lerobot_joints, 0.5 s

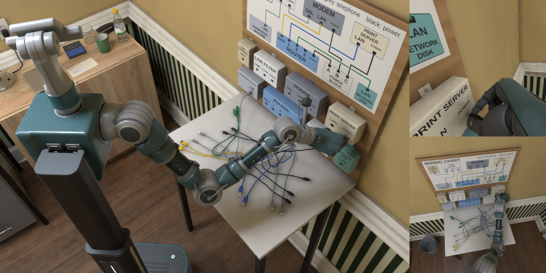R joints -7 30 71 97 -5 -60 79, 206 -803 262, 55 -56 -63, -61 -78 16, 0, tips 18 36 124, 17 56 125, 6 45 63, -11 43 56, -22 42 51. Torso joints 864. Base. Camera -626 -485 1248, 64 11 -76, 8 -99 -8
{"j1.pos": -7.2, "j2.pos": 30.0, "j3.pos": 71.1, "j4.pos": 96.7, "j5.pos": -5.4, "j6.pos": -59.5, "j7.pos": 79.3, "grip.pos": 0, "thumb_x.pos": 18.3, "thumb_y.pos": 35.6, "thumb_z.pos": 124.1, "index_x.pos": 17.4, "index_y.pos": 56.1, "index_z.pos": 125.4, "middle_x.pos": 6.3, "middle_y.pos": 44.9, "middle_z.pos": 62.6, "ring_x.pos": -10.5, "ring_y.pos": 43.2, "ring_z.pos": 55.8, "little_x.pos": -22.1, "little_y.pos": 41.9, "little_z.pos": 51.0, "t1.pos": 864.2, "forward.pos": 0.0, "left.pos": 0.0, "turn_left.pos": 0.0}

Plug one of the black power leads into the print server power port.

{"j1.pos": -7.3, "j2.pos": 27.2, "j3.pos": 72.3, "j4.pos": 96.9, "j5.pos": -4.4, "j6.pos": -52.1, "j7.pos": 81.3, "grip.pos": 0, "thumb_x.pos": 21.0, "thumb_y.pos": 56.3, "thumb_z.pos": 116.2, "index_x.pos": 20.3, "index_y.pos": 35.1, "index_z.pos": 116.5, "middle_x.pos": 6.3, "middle_y.pos": 45.0, "middle_z.pos": 62.6, "ring_x.pos": -10.3, "ring_y.pos": 43.1, "ring_z.pos": 55.5, "little_x.pos": -21.4, "little_y.pos": 41.1, "little_z.pos": 51.3, "t1.pos": 864.1, "forward.pos": -0.1, "left.pos": 0.0, "turn_left.pos": 0.0}
